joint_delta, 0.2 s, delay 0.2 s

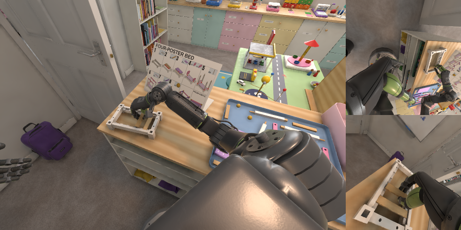R joints 27 28 -20 94 46 -69 -19, 547 -195 67, 10 1 -99, 78 62 9, 15, tips 14 30 124, 23 61 125, 6 61 125, -10 43 56, -22 42 51. L joints -64 130 41 82 161 -63 70, 490 203 242, -22 -96 -17, -17 -14 98, 96, tips 15 12 123, 21 -106 124, 4 -106 125, -13 -107 122, -28 -104 102. Torso joints 454. Base. Head -37 49. Camera 85 -46 619, 52 -39 -76, -61 -80 0

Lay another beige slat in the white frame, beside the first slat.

R497496499493496506502485t501512497i499494498m499494498r500499500l501499500 B500500500
